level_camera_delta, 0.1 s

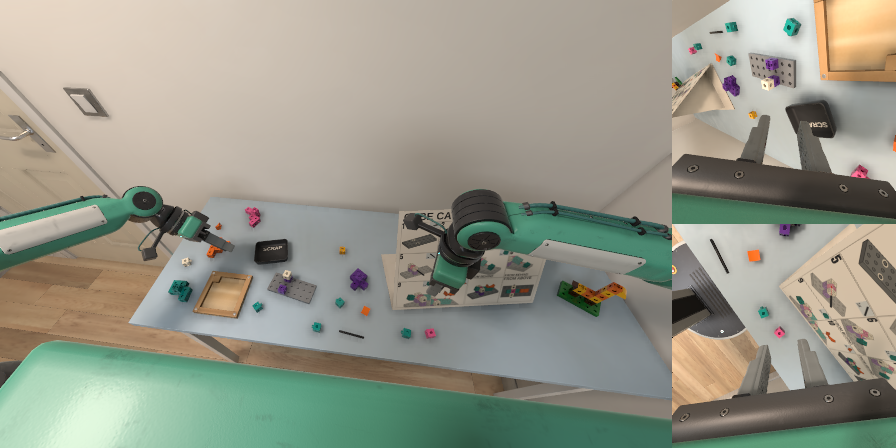R 214 483 238, 0 100 1, 44 0 90, 32. L -297 544 374, 65 76 -2, -67 58 46, 32. Base. Head 6 50. Camera 1488, 0 77 64, 100 0 0

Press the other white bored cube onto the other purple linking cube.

R500500500 L470499503481471500500 B500500500
